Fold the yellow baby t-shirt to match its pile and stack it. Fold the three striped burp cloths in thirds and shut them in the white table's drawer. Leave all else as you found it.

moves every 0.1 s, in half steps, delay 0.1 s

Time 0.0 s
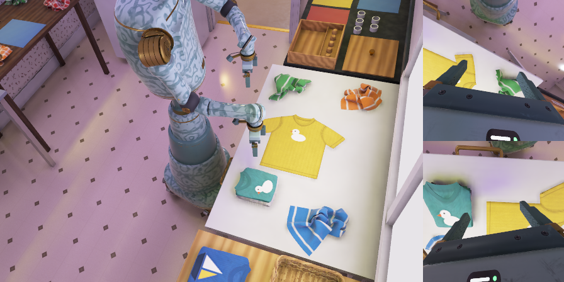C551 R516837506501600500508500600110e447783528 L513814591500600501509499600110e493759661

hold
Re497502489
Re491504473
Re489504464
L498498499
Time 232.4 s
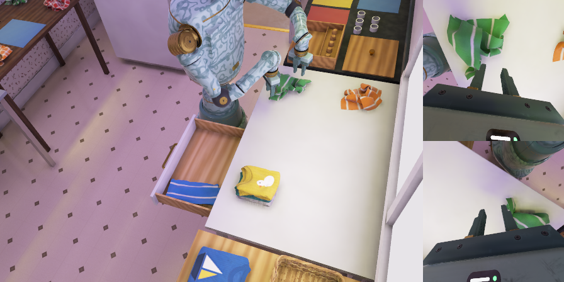C551 R540838590500600500462500593034e479811559 L578833615500600499580500439034e576786686

B496500542
R500500500 B497500536
B497500529
B498500522
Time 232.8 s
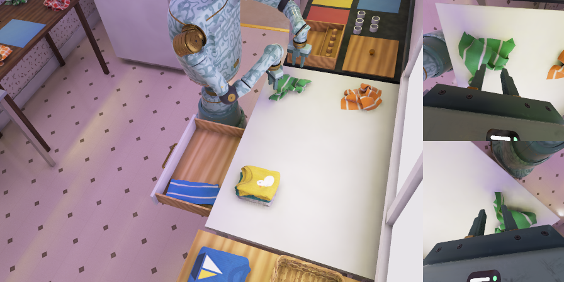C551 R543838600500600500451500587034e487811562 L578833629500600499586500449034e568786700

B499500514
B499501507
hold
hold
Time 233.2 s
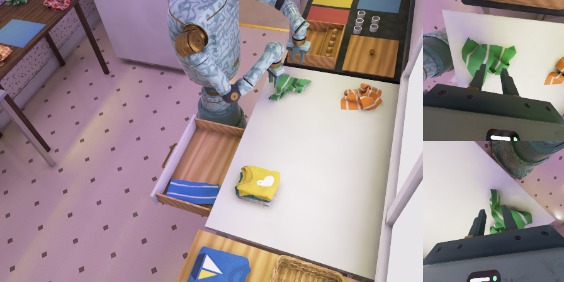C551 R544838603500600500448500586034e490811564 L578833634500600499588500452034e564786706

hold
hold
R497506495506498500494
R495514488515496500500
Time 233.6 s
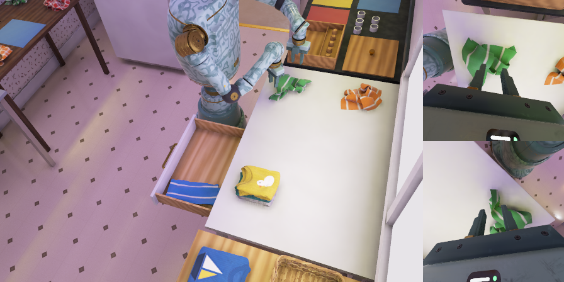C551 R544838603500600500448500585034e490811564 L578833634500600499588500452034e564786706

R490524483521494500500
R490528483525494499500
R492530485530492498500
R493532490530492498500
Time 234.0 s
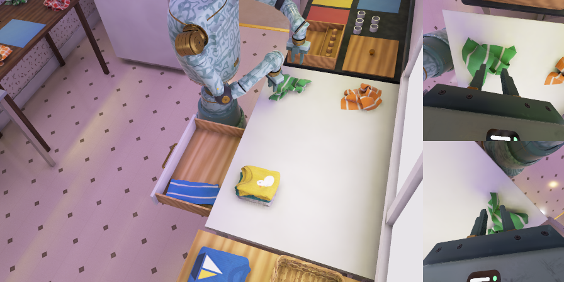C551 R543844600500598520444483581028e478818569 L578833634500600499588500452034e564786706

R491532493528492497500
R494530498527494499500
R498530501521496500500e483506537
R497532503513496499500
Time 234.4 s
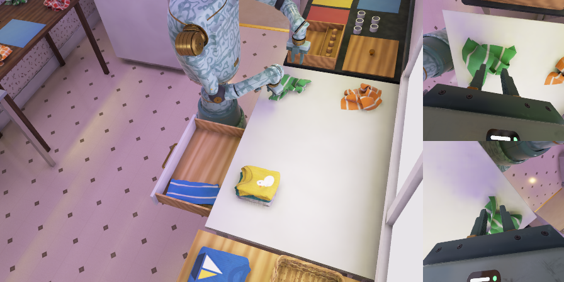C551 R542851599499592539440468573028e473820576 L578833634500600500588500452034e564786706

R498532508
R497532510e491502516
R498532514e492502508
R499530518e492502506
